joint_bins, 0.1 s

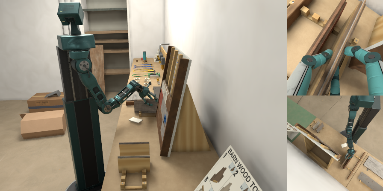R joints -93 16 107 24 -69 107, 51 539 958, 22 61 -76, 90 -43 -9, 31, tips 0 -14 156, 25 15 154, -25 14 154. Torso joints 698. Base. Camera 1418 -310 1589, -82 46 -34, 49 87 -2

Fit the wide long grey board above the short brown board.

128 128 128 128 128 128 28 128 128 128 128 128 128 128 128 128 128 128 128 128
